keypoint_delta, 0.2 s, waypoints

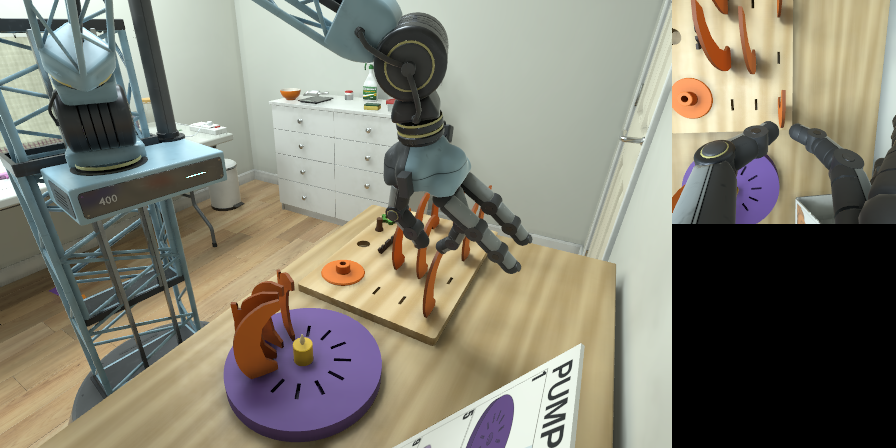R 147 298 527, 21 97 15, 80 -9 -59, 12, tips 0 -19 176, 30 124 157, 0 16 178, -30 125 157. Camera 475, -1 46 89, 100 1 0

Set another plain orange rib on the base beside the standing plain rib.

R504509499496501504504500501t500501500i500500500m500501500r500500500
